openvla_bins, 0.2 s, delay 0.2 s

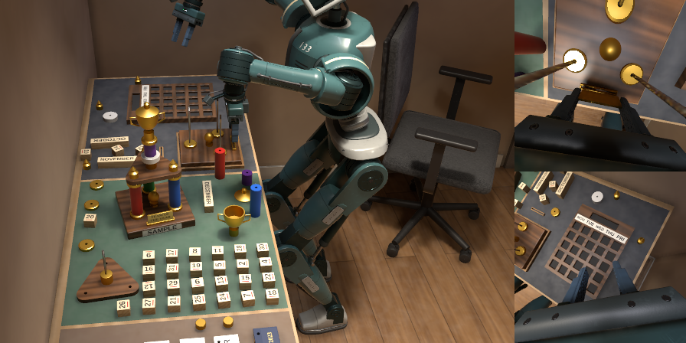R -275 -466 2255, -35 91 23, -75 -42 51, 44. L -77 -128 2043, -4 80 60, -13 -60 79, 69. Base. Camera 1202, 4 -80 -60

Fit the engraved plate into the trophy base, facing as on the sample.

128 128 128 128 128 128 103 127 131 129 128 128 128 136 128 128 128
